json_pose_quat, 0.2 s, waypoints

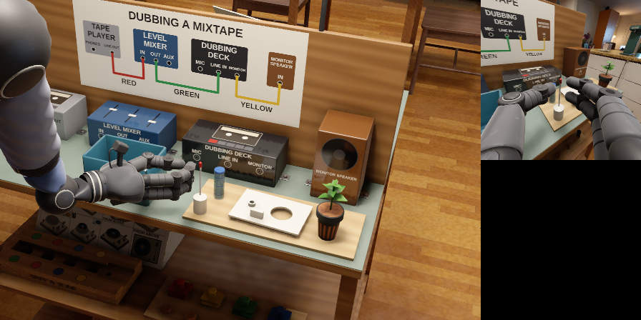R 821 -175 138, 99 0 -14, 0 -100 0, 17, tips 0 -21 177, 15 19 178, -15 19 178. Base. Camera 271 -1103 841, 51 68 -53, 81 -58 4
{"arm": {"position": [0.821, -0.175, 0.138], "rotation": [0.001, -0.755, 0.002, -0.656], "gripper": 0.017, "thumb": [0.000, -0.021, 0.177], "index": [0.015, 0.019, 0.178], "middle": [-0.015, 0.019, 0.178]}, "base": [0.000, 0.000, 0.000]}

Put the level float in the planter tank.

{"arm": {"position": [0.820, -0.175, 0.132], "rotation": [-0.001, -0.754, 0.003, -0.657], "gripper": 0.018}}
